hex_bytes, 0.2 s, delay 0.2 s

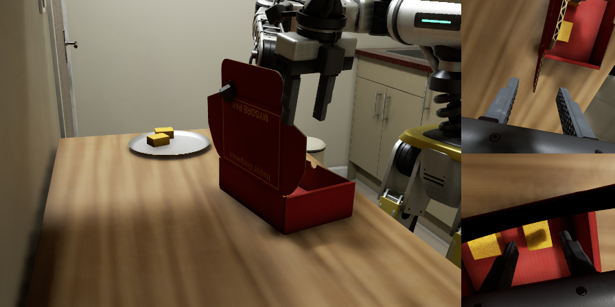R 58 328 918, -12 99 -7, -49 0 87, 54. L 114 179 717, -8 99 15, 87 0 49, 50. Base. Camera 405, 0 32 95, 100 -1 0

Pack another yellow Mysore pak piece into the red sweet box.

755A8D7927EA82B85E8308008008008008008008C5800800800
